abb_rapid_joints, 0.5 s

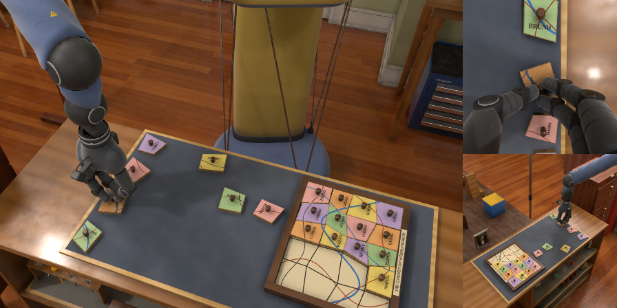R joints 106 56 -128 104 -64 2 -107, 708 -454 838, 0 0 -100, -47 -88 0, 0, tips 0 -13 176, 15 13 178, -15 5 176. Torso joints 712. Base. Camera 1330 -193 1646, -68 1 -74, 1 100 0
MoveAbsJ [105.8,56.2,-128.2,103.9,-63.9,2.4,-106.5], vmax, fine, tool0;
g_MoveTo 0.0;
Set_thumb [0.0,-12.7,175.8];
Set_index [15.2,13.1,178.3];
Set_middle [-15.2,5.1,175.6];
Set_torso [712.2];
Set_base [0.0,0.0,0.0];

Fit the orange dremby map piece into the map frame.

MoveAbsJ [104.4,57.4,-124.1,104.2,-67.1,1.9,-106.9], vmax, fine, tool0;
g_MoveTo 0.3;
Set_thumb [0.0,-4.5,172.4];
Set_index [15.2,3.7,175.1];
Set_middle [-15.2,4.0,175.0];
